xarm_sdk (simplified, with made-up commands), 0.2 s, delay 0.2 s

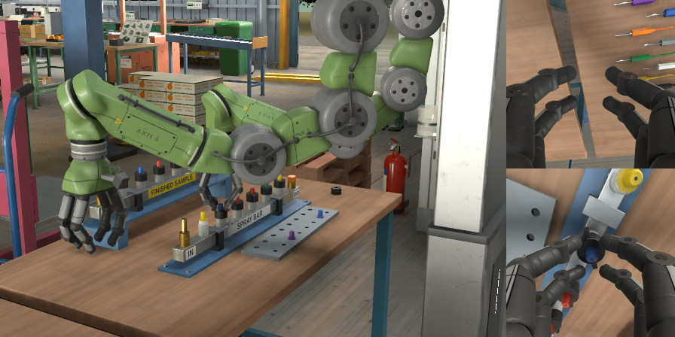R 499 -32 114, 0 1 -100, 89 45 1, 17, tips 19 -16 146, 18 17 146, -18 17 146, -18 -14 146. L 426 495 204, 0 0 -100, 17 99 0, 28, tips 18 22 147, 18 -22 146, -18 -22 147, -18 22 147. Base. Camera -380 1342 633, 48 -84 -26, -87 -50 0
right.set_servo_cartesian([498.6, -31.8, 113.8, 179.7, -0.2, 116.6])
right.set_gripper_position(115)
right.move_thumb(18.7, -16.3, 146.2)
right.move_index(18.4, 16.8, 145.7)
right.move_middle(-18.4, 17.0, 145.9)
right.move_ring(-18.4, -13.8, 146.2)
left.set_servo_cartesian([426.4, 495.0, 203.6, -179.9, 0.0, 170.4])
left.set_gripper_position(191)
left.move_thumb(18.4, 22.1, 146.7)
left.move_index(18.4, -22.2, 146.2)
left.move_middle(-18.4, -22.1, 146.7)
left.move_ring(-18.4, 22.1, 146.5)
base.move(0.0, 0.0, 0.0)

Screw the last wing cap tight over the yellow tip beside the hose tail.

right.set_servo_cartesian([502.2, -118.4, 138.3, 179.9, 0.0, 139.5])
right.set_gripper_position(217)
right.move_thumb(18.7, -23.9, 146.5)
right.move_index(18.4, 23.8, 146.7)
right.move_middle(-18.4, 24.8, 146.2)
right.move_ring(-18.4, -24.3, 146.3)
left.set_servo_cartesian([426.0, 495.1, 203.6, -179.9, 0.0, 170.4])
left.set_gripper_position(192)
left.move_thumb(18.4, 22.8, 147.0)
left.move_index(18.4, -21.6, 146.1)
left.move_middle(-18.4, -22.1, 146.0)
left.move_ring(-18.4, 22.3, 145.9)
base.move(0.0, 0.1, 0.0)
